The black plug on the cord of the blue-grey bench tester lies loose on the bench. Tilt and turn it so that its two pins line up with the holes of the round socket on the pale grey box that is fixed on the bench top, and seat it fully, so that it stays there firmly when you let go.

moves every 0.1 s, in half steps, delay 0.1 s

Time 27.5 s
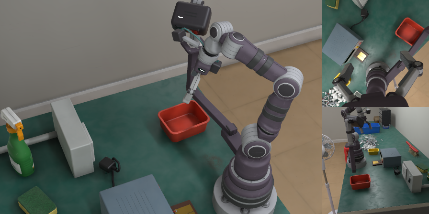C544 R521719488468595505524503597092e572691463

hold
R498500500
R492500503504502500500
R480502504508504497500
R467506507512504497500
R451510509518506496500
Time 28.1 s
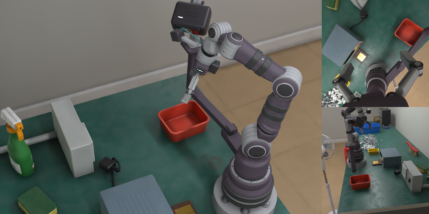C544 R519719488469595508526500597092e569691463

R437516509522506496500
R424524508524508496500
R412532507524508496500
R404544504522506498500
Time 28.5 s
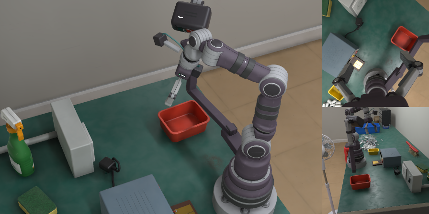C544 R505723490473594523530486594092e559690463

R397556499520504500500e414514509
R395570493516504502500e413522515
R398582488509506505500e412532521
R406594484503506506500e416540525
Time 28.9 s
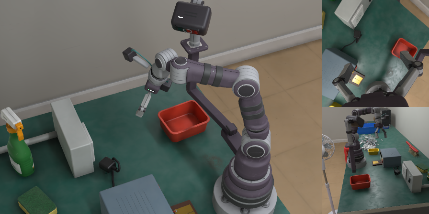C544 R487735489475591533533476591092e543694465

R416600481495508507500e420548526
R427604477489512509500e429554529
R439604478485516510500e437558531
R452602479483520510500e445560532
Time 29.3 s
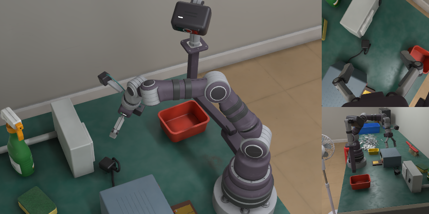C544 R474753486474591531540481590092e529703470

R464596482481522508500e453560531
R476586484481524506500e463558530
R485576488480524504500e473552527
R491564491482522504500e478546522
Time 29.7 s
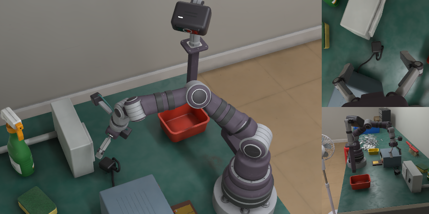C544 R469767483474593525551492585092e522713474

R495550492486518501500e486538518
R500536496490514501500
R500522498494510501500
hold
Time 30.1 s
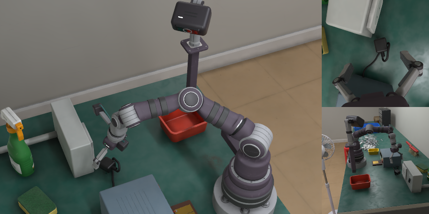C544 R468776482475595520561499579092e520719477

R500504500
hold
hold
R496522517502500502460
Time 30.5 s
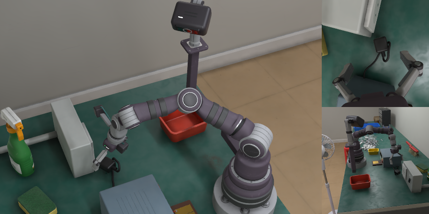C544 R468777482475595520562500579092e520719477

R493546531502500504500
R488566539503500506500
R486570538503498506500
R487554528
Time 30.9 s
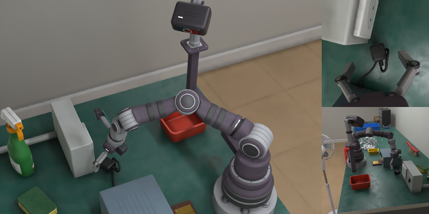C544 R467787488473594521561500579080e519725480

R491534515502500502500
R494516505
hold
hold
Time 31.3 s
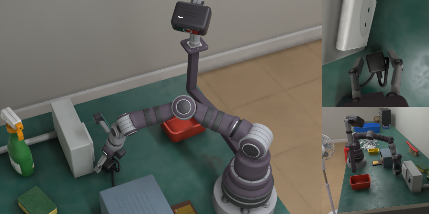C544 R465791490473594522561500579052e518728480

R500500500500500500460
R500500500500500500460
R500500500500500500460
hold
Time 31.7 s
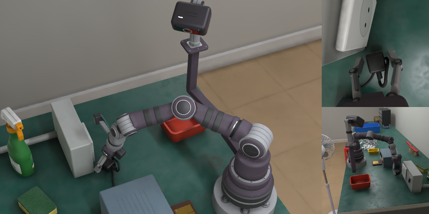C544 R466791490473594522561499579044e518728480

R500500500500500500460
R500502498500500500460
R500502498500500500460
hold
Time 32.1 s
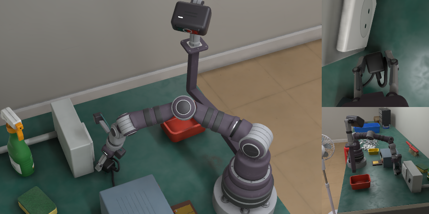C544 R465791490472593522561499579041e518728480

hold
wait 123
R502502498498500500511
hold
hold
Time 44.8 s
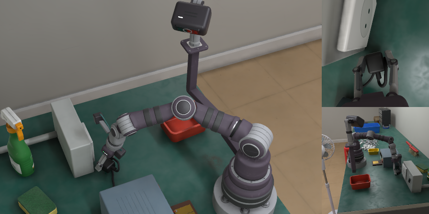C544 R466791490472594522561499579044e518728480

R500502500
R498500502
R494498503
R492498503
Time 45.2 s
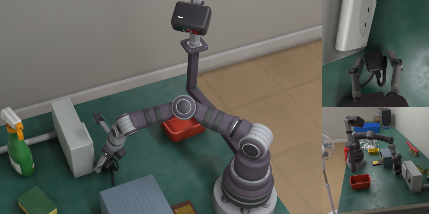C544 R465791490472594522561500579052e518728480

hold
R496500500
hold
hold
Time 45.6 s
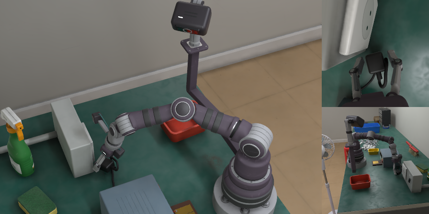C544 R464791490472594522561500579052e517729479

hold
R500500500500500500460
R500500500500500500460
R500500500500500500460
R500500500500500500460
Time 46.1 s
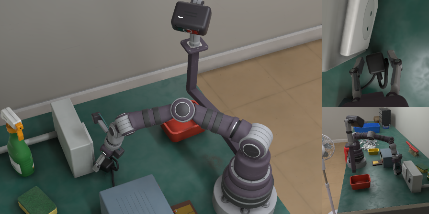C544 R464791490472594522561500579045e517729479

R500502500500500500460
R500502500500500500460
hold
hold
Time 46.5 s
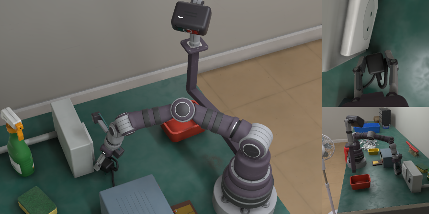C544 R464791490472594522561500579040e517729479

hold
hold
hold
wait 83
R500502500500500500521
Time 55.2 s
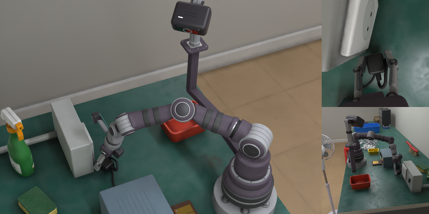C544 R464791490472594522561500579039e517729479

hold
hold
hold
hold
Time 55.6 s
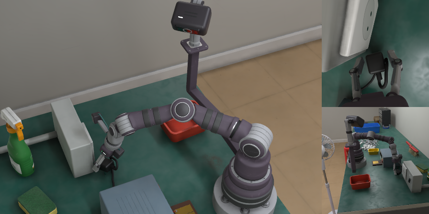C544 R464791490472594521561500579059e517729479

hold
hold
hold
R498502502493498491494
R494504505486494483500
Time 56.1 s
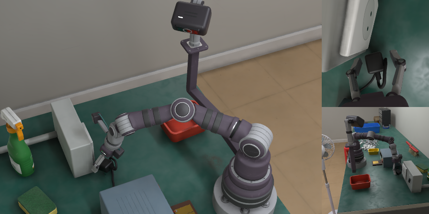C544 R464791490474594521561500579060e517730478

R486502505480492486500
R486496499485490490500e488556465
R492492497491490491500e497534486
R500494496497492492500e500514500
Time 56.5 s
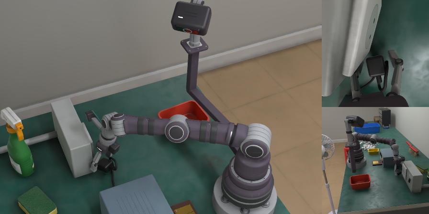C544 R462791491481598510557503582054e514739471

R500498500
hold
hold
R500500500498500500460
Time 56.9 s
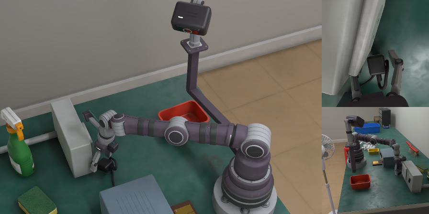C544 R462791491482598510556502583054e514739471

R500500500498500500460
R500500500500500500460
hold
R500500500500500500460
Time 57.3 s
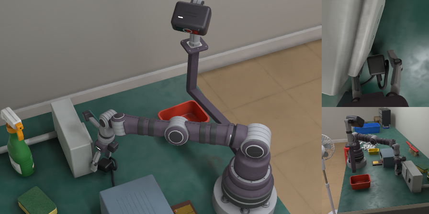C544 R462791491482598509556502583044e514739471

R500500500500500500460
R500500500500500500464
hold
hold
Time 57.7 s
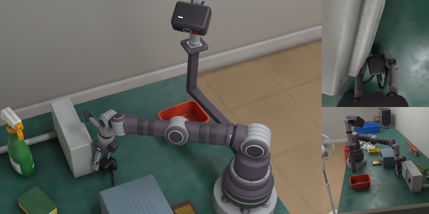C544 R462791491482598509556502583036e514739471

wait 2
Re500490504
Re501482506
R502498500500498500500
R506492497500490502500
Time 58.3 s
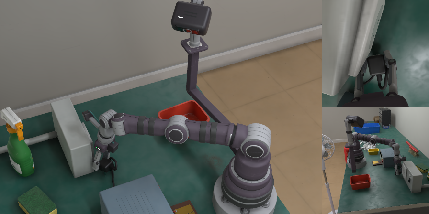C544 R462791491482598509556502583036e514737472

R510484495502480504500
R515476488502468504500
R519472486505462506500
R519470486505458506500
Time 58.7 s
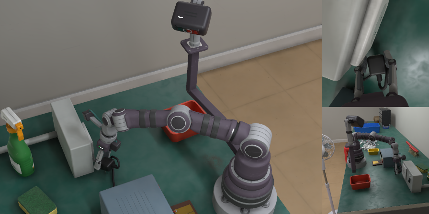C544 R464788490479597508544502590036e517727477

R521472488505456508500
R521476488503456508500
R521480488501456508500
R519484490501458506500
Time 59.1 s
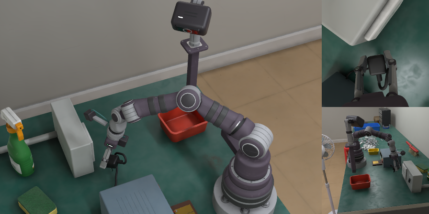C544 R468784487472596504519501598036e523718483

R519488492501458506500
R519490494501458506500
R519492494501458508500
R520496496499458508500
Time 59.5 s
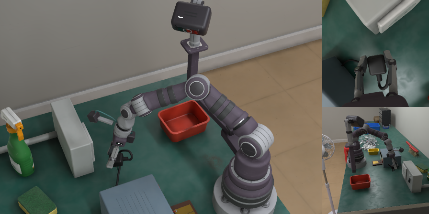C544 R471781486468595497493501600036e527714486

R518498496499458508500e519484508
R518500496499456506500e514484503
R520502498499456506500e512488501
R520504498497458506500e511494505
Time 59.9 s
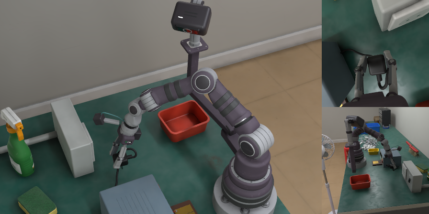C544 R474781485466593488467500594036e531711488

R518504498497458506500e507498505
R518506498497458506500e505500506
R518508500497458506500e501504506
R518508502497458506500e499508506
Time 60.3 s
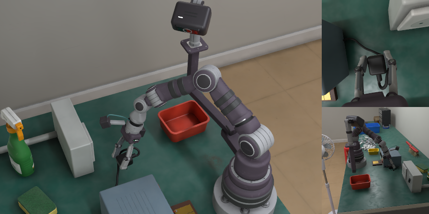C544 R477782485466591477444500583036e532711489

R516508502497460506500e497510508
R514508501496466504500e497510506
R512506501496476502500
hold
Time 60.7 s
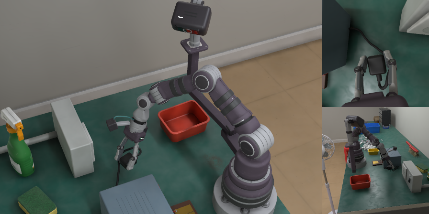C544 R480784485470590467426500568036e531713490

hold
hold
R502498500500490500500
R506496501500480500500
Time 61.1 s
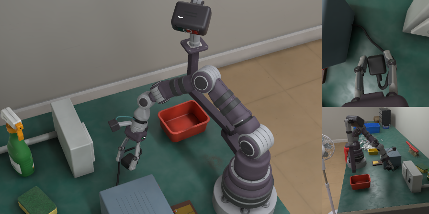C544 R481784485471589465423500564036e531714490

R512492501500470500500e492506497
R516490502498462502500e489508495
R518490502498456502500
R518492502498456500500
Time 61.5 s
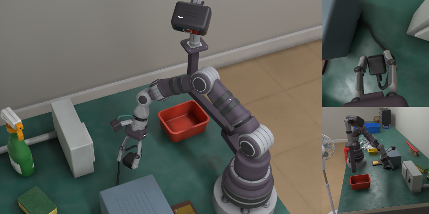C544 R483783485477589460413500549036e530715490

R518492502498456500500
R518492502498456500500
R519494504498456500500
R519494504500456500500
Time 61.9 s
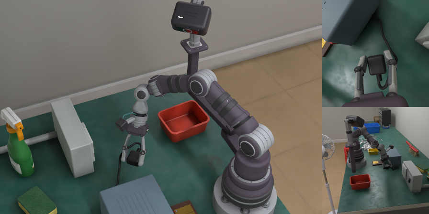C544 R486781485490588454402500520036e529718491

R517496504498456500500e488530505
R517496504498456500500e488532505
R517498504498456500500
R519498504498456500500
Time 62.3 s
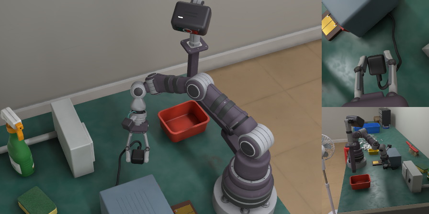C544 R489781486501588452400500497036e527723492

R517500504498456500500
R517500504498454500500
R517502504500456498500
R515504505500456498500
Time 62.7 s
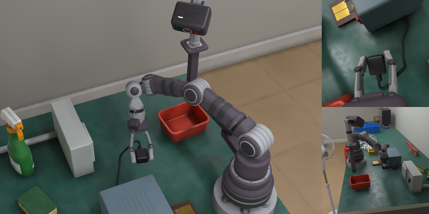C544 R492781487514587453405499469036e525728493

R515508505500456498500
R515510505498456498500
R515510505498456500500
R513512505498456500500
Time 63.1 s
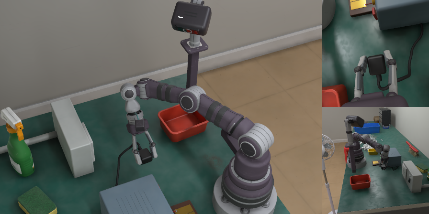C544 R495782488529586459418500442036e523733491

R511514505500454500500e486516483
R511516505500454498500e486514481
R511518505500456498500e486512481
R509520505500456498500e488514481
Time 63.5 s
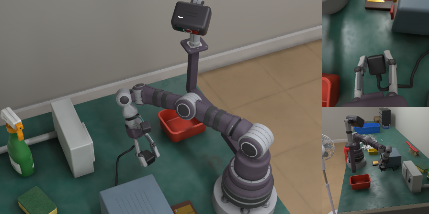C544 R497785488538586467435500424036e521736488

R508522503500456498500e488514481
R506522503500456500500e490514483
R504518504500466500500e493508487
R502514502500476500500e495504490
